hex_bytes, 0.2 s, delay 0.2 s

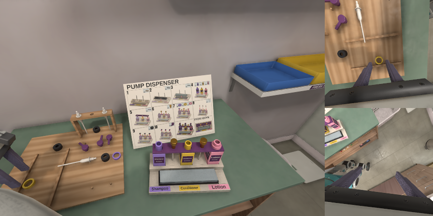R 470 187 -62, 0 100 0, 90 0 -44, 128. L -510 498 243, 0 100 0, 24 0 -97, 51. Base. Head 26 38. Camera 573, 0 62 79, 100 0 0

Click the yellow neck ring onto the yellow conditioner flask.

8008008008008008000007FE80180D8008008009AE800800800800800
